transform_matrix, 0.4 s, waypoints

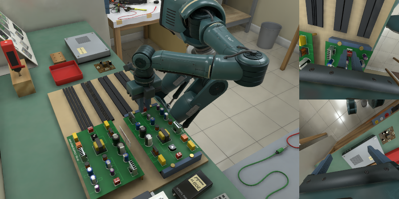R 401 -229 208, 0 0 -100, 0 100 0, 110. L 295 417 72, 1 0 -100, -93 -36 -1, 15. Base. Camera 371 1035 656, -12 -74 -66, -99 15 0
right matrix: -1.000 0.000 0.000 0.401 0.000 1.000 0.001 -0.229 0.000 0.001 -1.000 0.208; gripper: 0.110
left matrix: 0.356 -0.934 0.012 0.295 -0.934 -0.356 0.000 0.417 0.004 -0.012 -1.000 0.072; gripper: 0.015
base: 0.000 0.000 0.000

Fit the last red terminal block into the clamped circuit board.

right matrix: -1.000 0.000 0.000 0.401 0.000 1.000 0.000 -0.229 0.000 0.000 -1.000 0.208
left matrix: 0.354 -0.935 0.011 0.296 -0.935 -0.354 -0.013 0.416 0.016 -0.006 -1.000 0.069; gripper: 0.000
